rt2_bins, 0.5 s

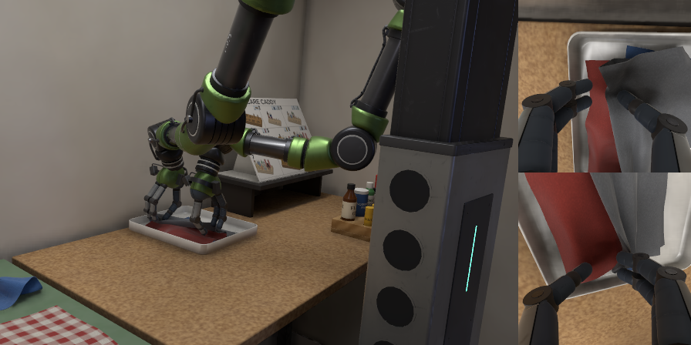R 477 8 853, 3 -21 -98, 14 -97 21, 30, tips 0 -24 146, 12 23 147, -12 23 147. L 643 56 847, 7 28 -96, 13 -95 -27, 30, tips 0 24 145, 12 -23 146, -12 -23 146. Base. Camera -419 752 1226, 69 -70 -19, -71 -71 6

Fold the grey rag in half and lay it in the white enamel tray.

0 127 131 139 131 128 128 194 128 128 128 128 128 128 128 128 128 127 130 138 124 128 128 194 128 128 128 128 128 128 128 128 128 128 128 128
